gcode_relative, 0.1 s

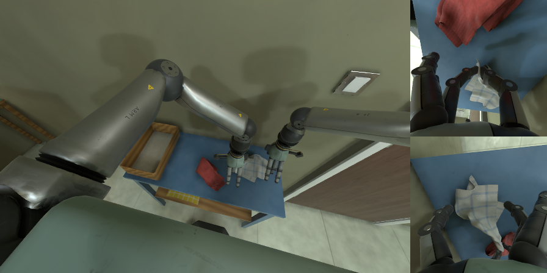R 529 -228 94, 0 0 -100, -100 1 0, 98, tips 0 -60 145, 23 102 130, 0 56 146, -23 103 129. L 460 -44 76, 0 0 -100, 99 17 0, 0, tips 0 8 144, 23 -78 145, 0 -5 148, -23 -87 141. Base. Camera 130 16 728, 60 14 -79, 23 -97 0

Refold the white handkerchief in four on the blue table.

T1 G91 G1 X-0.7 Y0.2 Z-1.8 A0.0 B0.0 C0.0 S84.3
T1 M100 (thumb) 0.0 1.9 -0.2
T1 M100 (middle) 0.0 -3.5 -0.3
